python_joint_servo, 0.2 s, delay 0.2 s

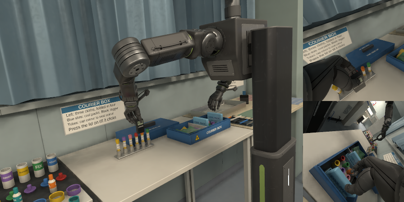R joints 27 81 -66 114 105 -36 -87, 344 -280 118, 20 0 -98, -5 100 -1, 32, tips 13 17 105, 18 62 105, 4 62 105, -11 62 102, -23 63 92. L joints 15 87 -49 120 67 -20 36, 402 292 181, -6 -38 -92, -99 17 -1, 11, tips 13 -27 104, 18 -51 105, 4 -50 105, -10 -50 102, -23 -47 92. Torso joints 853. Base. Camera -464 921 473, 76 -63 -19, -65 -75 -10
right.servo_j([0.477, 1.408, -1.148, 1.993, 1.827, -0.632, -1.517])
right.gripper.move(0.032)
right.move_thumb(0.013, 0.017, 0.105)
right.move_index(0.018, 0.062, 0.105)
right.move_middle(0.004, 0.062, 0.105)
right.move_ring(-0.011, 0.062, 0.102)
right.move_little(-0.023, 0.063, 0.092)
left.servo_j([0.267, 1.526, -0.861, 2.100, 1.174, -0.346, 0.633])
left.gripper.move(0.011)
left.move_thumb(0.013, -0.027, 0.104)
left.move_index(0.018, -0.051, 0.105)
left.move_middle(0.004, -0.050, 0.105)
left.move_ring(-0.010, -0.050, 0.102)
left.move_little(-0.023, -0.047, 0.092)
torso.move(0.853)
base.move(0.000, 0.000, 0.000)

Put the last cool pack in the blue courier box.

right.servo_j([0.471, 1.470, -1.136, 2.012, 1.890, -0.617, -1.486])
right.move_thumb(0.013, 0.017, 0.104)
left.servo_j([0.268, 1.340, -0.811, 2.208, 0.795, -0.580, 0.972])
left.gripper.move(0.000)
left.move_thumb(0.015, -0.044, 0.098)
left.move_index(0.017, -0.039, 0.101)
left.move_middle(0.004, -0.047, 0.104)
left.move_ring(-0.010, -0.046, 0.101)
